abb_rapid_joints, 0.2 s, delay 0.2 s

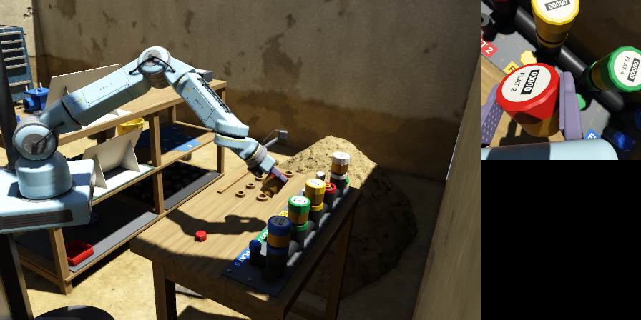R joints -5 59 -55 88 -57 -50 -98, 724 -280 178, 73 -17 -66, 6 -95 30, 57. Torso joints 583. Base. Camera 341 -1201 674, 25 88 -41, 97 -26 3
MoveAbsJ [-5.3,58.8,-55.2,87.7,-56.8,-49.7,-98.3], vmax, fine, tool0;
g_MoveTo 56.7;
Set_torso [582.8];
Set_base [0.0,0.0,0.0];

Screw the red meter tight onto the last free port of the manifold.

MoveAbsJ [-8.0,62.3,-52.6,81.9,-33.1,-43.6,-106.6], vmax, fine, tool0;
g_MoveTo 47.2;
